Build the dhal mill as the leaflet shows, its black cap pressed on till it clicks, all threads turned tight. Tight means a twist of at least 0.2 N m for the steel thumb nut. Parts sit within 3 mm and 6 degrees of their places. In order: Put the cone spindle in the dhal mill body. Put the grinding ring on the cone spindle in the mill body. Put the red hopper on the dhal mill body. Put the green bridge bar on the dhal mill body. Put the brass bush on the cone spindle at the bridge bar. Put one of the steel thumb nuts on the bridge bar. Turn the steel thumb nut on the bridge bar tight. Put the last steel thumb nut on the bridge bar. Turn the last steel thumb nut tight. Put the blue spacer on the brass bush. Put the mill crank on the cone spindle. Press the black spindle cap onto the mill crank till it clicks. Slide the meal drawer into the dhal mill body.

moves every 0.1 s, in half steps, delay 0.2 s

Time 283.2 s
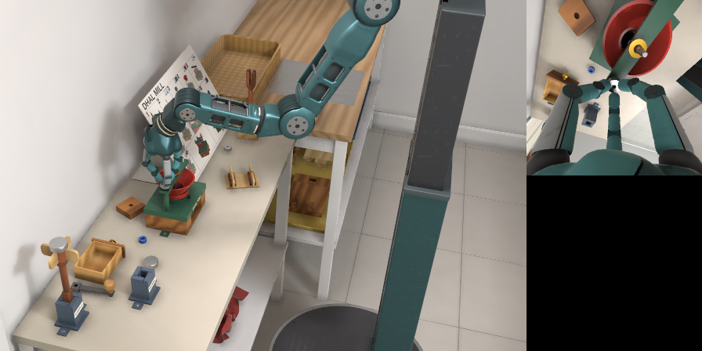C535 R450765613500600500599500484014t500485653i513508653m486508653e532716615

R503516500500592497500m501500500
R500514500501618499500
R500514500501626499500
R500514500501628499500
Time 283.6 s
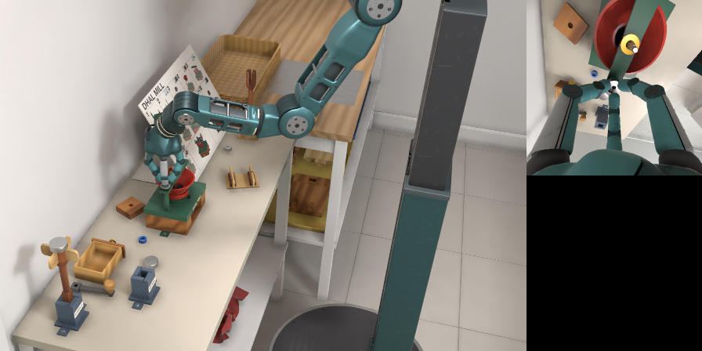C535 R450765613500600499586500449014t500485653i513508652m487508652e531716614

R499514501501628499500
R499512501503628497500
R500508503503618497500
R500498503503578497500
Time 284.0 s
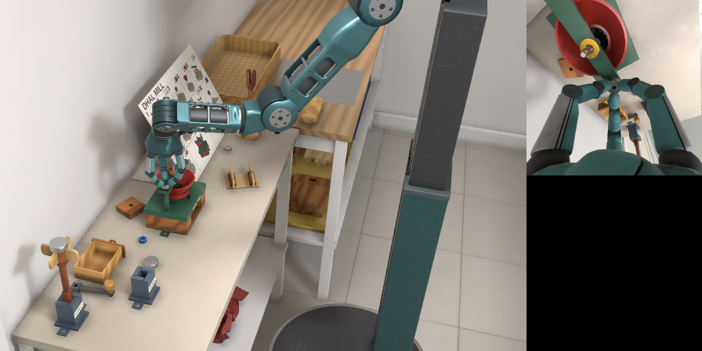C535 R450765613499600499515499401014t500485653i513508652m487507652e520708609

R500488503503526497500
R500486503501460499500m500500501
R503490500500408500500
R506498500500382500500
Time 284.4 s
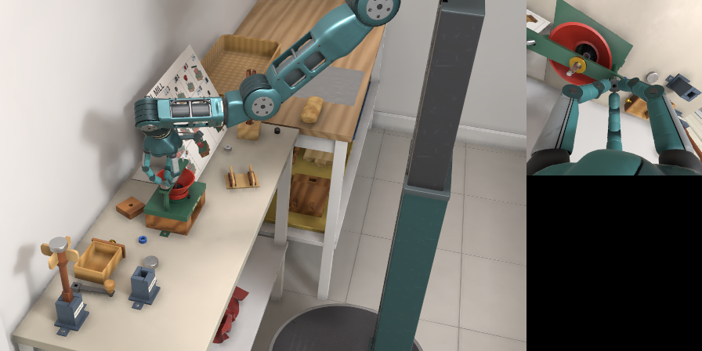C535 R450764613500600500472500404014t500485653i514508653m487508652e510699608

R504498502501376501500
R501500501501376501500m500500499
R500502503500376500500
R500508503500378500500
